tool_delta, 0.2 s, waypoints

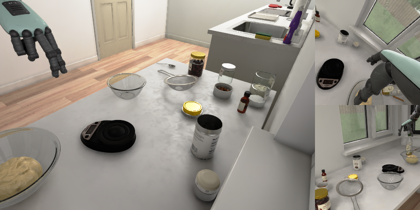R -259 194 442, 0 100 0, 81 0 -58, 96, tips 15 -12 123, 26 105 124, 5 106 125, -11 40 66, -27 38 61. Base. Camera 495, 3 56 83, 100 -5 0

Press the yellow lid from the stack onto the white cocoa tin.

R500500500t500500500r500500500l500500499 B512512500
